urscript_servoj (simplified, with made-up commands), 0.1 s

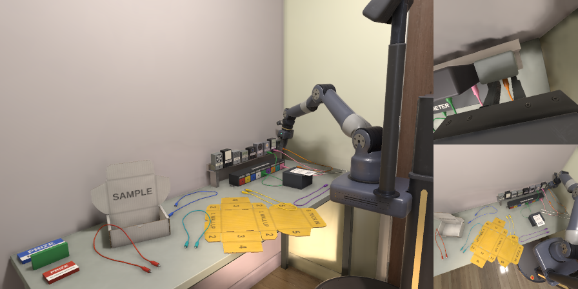R joints 26 63 45 7 60 -28, 673 -274 114, 24 0 -97, -1 -100 0, 25. Torso joints 519. Base. Camera -391 1384 549, 69 -69 -20, -71 -70 -4
servoj([0.4550, 1.1062, 0.7767, 0.1222, 1.0466, -0.4932])
rq_move(197)
set_torso([0.519])
set_base([0.000, 0.000, 0.0000])

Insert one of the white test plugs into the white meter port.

servoj([0.4550, 1.0991, 0.7735, 0.1212, 1.0566, -0.4918])
set_base([0.000, 0.000, 0.0001])
